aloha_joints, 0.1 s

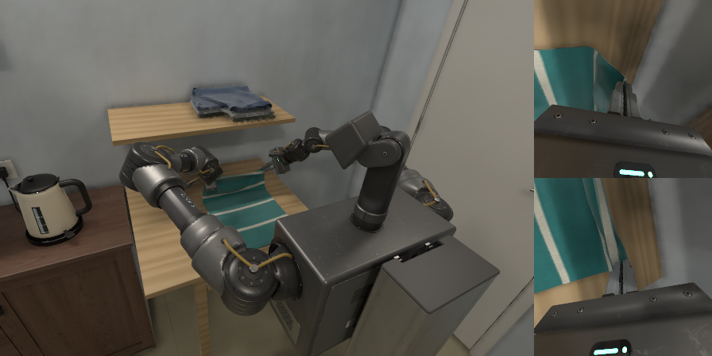R joints 97 28 -106 83 -37 -11 -135, 742 -132 940, 61 37 -70, 75 0 66, 3. L joints 107 24 -121 93 -36 -27 60, 731 147 955, 75 -17 -63, 64 0 77, 3. Torso joints 661. Base. Camera -255 422 1623, 73 -41 -54, -45 -89 7
[1.873, 0.416, -2.107, 1.626, -0.628, -0.476, 1.045, 0.03, 1.701, 0.488, -1.844, 1.445, -0.640, -0.188, -2.348, 0.03, 0.661, 0.000, 0.000, 0.000]

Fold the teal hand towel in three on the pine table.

[1.880, 0.436, -2.099, 1.711, -0.671, -0.514, 1.093, 0.01, 1.716, 0.487, -1.835, 1.466, -0.719, -0.134, -2.286, 0.00, 0.661, 0.000, 0.000, 0.000]
